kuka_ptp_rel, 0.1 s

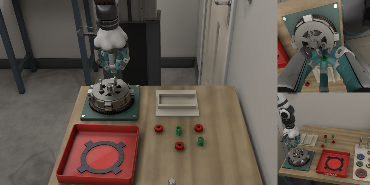R joints 0 26 130 1 24 -115, 451 4 976, 0 0 -100, -41 91 0, 12, tips 0 -13 146, 13 -4 146, 9 12 146, -8 12 146, -13 -4 146. Torso joints 816. Base. Camera 1372 173 1562, -80 -8 -59, -7 100 -5

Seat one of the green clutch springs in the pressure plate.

PTP_REL {A1 0.05, A2 0.94, A3 -0.21, A4 0.02, A5 -0.73, A6 -0.07}
GRIP(0.0)
